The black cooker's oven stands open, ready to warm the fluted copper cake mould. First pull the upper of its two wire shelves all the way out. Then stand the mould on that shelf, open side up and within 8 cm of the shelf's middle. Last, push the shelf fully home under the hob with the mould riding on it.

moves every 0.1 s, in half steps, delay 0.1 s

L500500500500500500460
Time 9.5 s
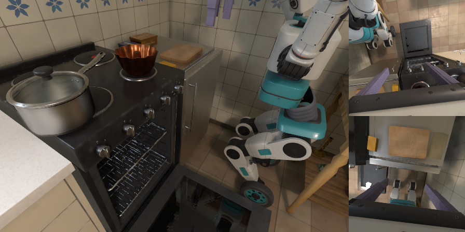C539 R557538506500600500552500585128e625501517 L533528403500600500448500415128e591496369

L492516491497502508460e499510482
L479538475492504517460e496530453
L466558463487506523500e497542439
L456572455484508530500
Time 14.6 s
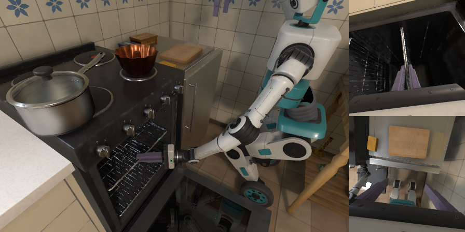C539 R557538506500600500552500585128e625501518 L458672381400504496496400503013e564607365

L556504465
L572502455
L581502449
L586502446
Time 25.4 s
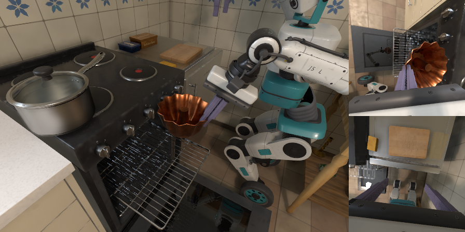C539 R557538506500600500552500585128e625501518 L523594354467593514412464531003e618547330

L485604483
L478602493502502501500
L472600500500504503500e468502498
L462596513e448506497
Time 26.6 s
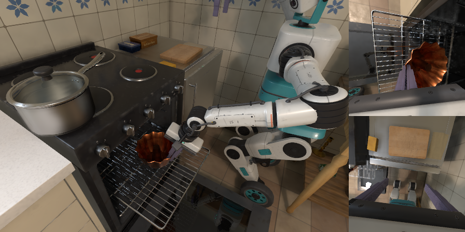C539 R557538506500600500552500585128e625501518 L496649365469594516414465537003e584557333

L488536508
L496530502
L499520502
hold
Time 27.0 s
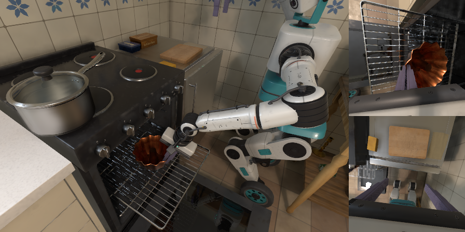C539 R557538506500600500552500585128e625501518 L493658368468593516414464536003e578559336

L503502500
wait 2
L501502498498500499528
L500500500
L500500500
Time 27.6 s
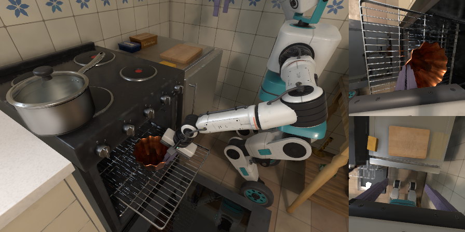C539 R557538506500600500552500585128e625501518 L493659368468593516414464536003e577559336

hold
hold
L503494500
L512470494
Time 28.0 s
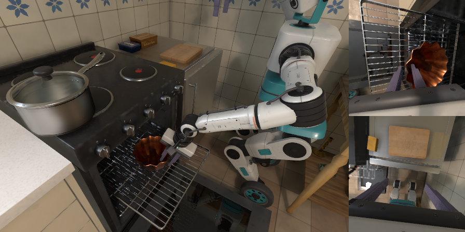C539 R557538506500600500552500585128e625501518 L493659368468593516414464536031e577559336

L523442487
L539432480e564486477
L552440473500502503500e577486477
L567466464501504506500e587480480
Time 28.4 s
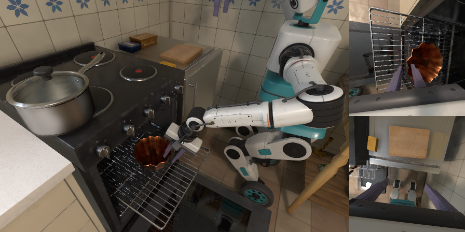C539 R557538506500600500552500585128e625501518 L498648365468593515414464536031e586557333

L580494457501504506500e594480485
L589516453501504506500e597484490
L590528454499504507500e591488498
L590538454499504507500e587494503
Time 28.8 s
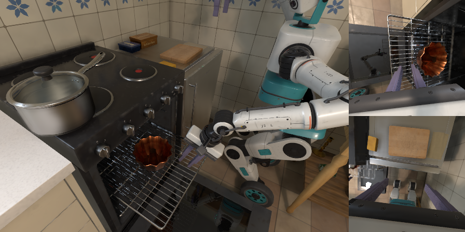C539 R557538506500600500552500585128e625501517 L515646356464592516417460539031e606553329

L586546453499504507500e582508506
L576558456499504507500
L562570460499504507500e542524505
L534578471498506509500e508530499
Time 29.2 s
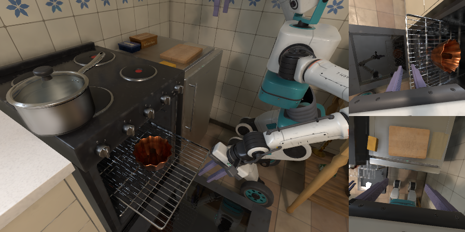C539 R557538506500600500552500585128e625502517 L534656346459589517421455542031e624554330

L502578484497506510500
L473564502497504508500
L455546515499502504500
L451524523499502502500
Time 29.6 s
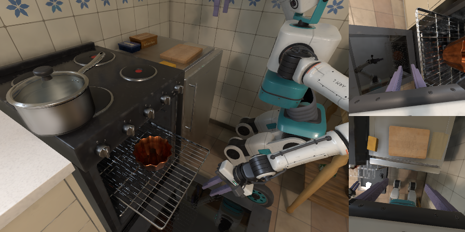C539 R557538506500600500552500585128e625501518 L535672342453586518426450545031e623563330

L455508525
L459500526500500500500
L459500526503500502500
L447500532503500505500
